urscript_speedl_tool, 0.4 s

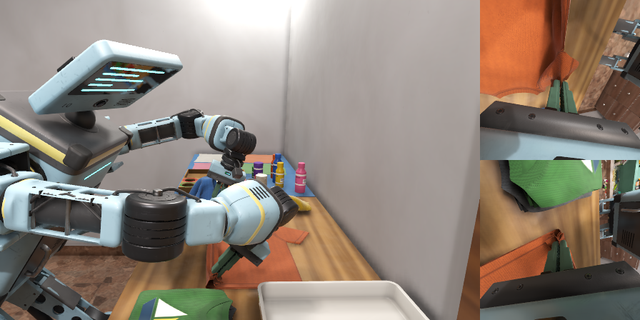R -43 418 682, -64 77 -2, -77 -64 -2, 3. L -73 349 952, -38 92 -1, -92 -38 -2, 4. Base. Camera 455, 0 22 98, 100 -2 0

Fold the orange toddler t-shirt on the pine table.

speedl(in_tool([0.000, 0.000, 0.000, 0.00, 0.00, 0.00]), a=5) # right
rq_move(244) # right
speedl(in_tool([0.000, -0.084, -0.019, -0.25, 0.01, 0.21]), a=5) # left
rq_move(241) # left
set_base([0.000, 0.000, 0.000])
